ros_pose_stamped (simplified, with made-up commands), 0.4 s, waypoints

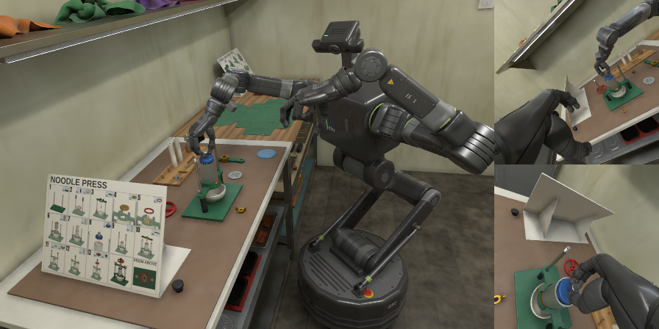R 602 -117 218, 0 0 -100, 100 0 0, 10, tips 15 33 124, 24 58 125, 6 58 125, -10 42 56, -22 41 51. L 440 236 384, 22 -20 -95, -71 64 -30, 66, tips 15 -6 124, 24 -87 125, 7 -88 125, -10 -41 66, -21 -39 60. Base. Camera 922 914 736, -37 -80 -48, -88 47 -10
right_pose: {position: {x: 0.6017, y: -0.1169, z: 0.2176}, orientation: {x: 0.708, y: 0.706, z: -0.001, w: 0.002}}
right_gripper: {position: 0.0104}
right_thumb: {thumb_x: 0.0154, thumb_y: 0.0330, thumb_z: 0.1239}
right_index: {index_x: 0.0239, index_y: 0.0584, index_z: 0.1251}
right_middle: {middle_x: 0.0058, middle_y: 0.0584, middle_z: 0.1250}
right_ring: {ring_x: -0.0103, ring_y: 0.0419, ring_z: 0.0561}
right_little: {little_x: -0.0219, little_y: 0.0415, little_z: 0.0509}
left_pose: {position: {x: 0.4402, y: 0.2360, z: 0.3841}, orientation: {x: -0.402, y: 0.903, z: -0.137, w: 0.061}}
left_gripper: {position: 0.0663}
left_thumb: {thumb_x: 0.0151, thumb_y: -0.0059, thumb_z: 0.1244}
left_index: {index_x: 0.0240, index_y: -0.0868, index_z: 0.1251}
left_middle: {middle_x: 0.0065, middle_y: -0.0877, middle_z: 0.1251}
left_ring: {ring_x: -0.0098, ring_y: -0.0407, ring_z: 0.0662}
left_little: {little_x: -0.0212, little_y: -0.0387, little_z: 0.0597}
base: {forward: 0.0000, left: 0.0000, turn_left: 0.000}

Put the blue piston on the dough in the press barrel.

right_pose: {position: {x: 0.6012, y: -0.1175, z: 0.2073}, orientation: {x: 0.708, y: 0.706, z: -0.001, w: 0.002}}
right_gripper: {position: 0.0000}
right_thumb: {thumb_x: 0.0164, thumb_y: 0.0436, thumb_z: 0.1210}
right_index: {index_x: 0.0228, index_y: 0.0528, index_z: 0.1233}
right_middle: {middle_x: 0.0063, middle_y: 0.0529, middle_z: 0.1228}
right_ring: {ring_x: -0.0106, ring_y: 0.0421, ring_z: 0.0559}
right_little: {little_x: -0.0214, little_y: 0.0415, little_z: 0.0507}
left_pose: {position: {x: 0.4403, y: 0.2361, z: 0.3841}, orientation: {x: -0.402, y: 0.903, z: -0.137, w: 0.061}}
left_thumb: {thumb_x: 0.0148, thumb_y: -0.0056, thumb_z: 0.1244}
left_index: {index_x: 0.0239, index_y: -0.0870, index_z: 0.1251}
left_middle: {middle_x: 0.0066, middle_y: -0.0875, middle_z: 0.1250}
left_little: {little_x: -0.0210, little_y: -0.0386, little_z: 0.0598}
base: {forward: 0.0001, left: 0.0000, turn_left: 0.000}
